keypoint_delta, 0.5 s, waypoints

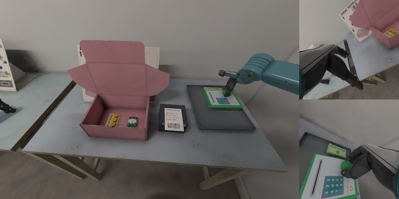R 394 393 439, 0 100 1, 53 -1 85, 33, tips 15 22 124, 21 69 125, 3 70 125. L -446 290 177, 0 100 0, 10 0 -99, 96, tips 15 12 123, 21 -106 124, 4 -106 125. Base. Head -6 46. Camera 491, 0 72 70, 100 0 0

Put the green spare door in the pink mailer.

R326451421506499509489500485t501516496i499489497m500495499 L500500500
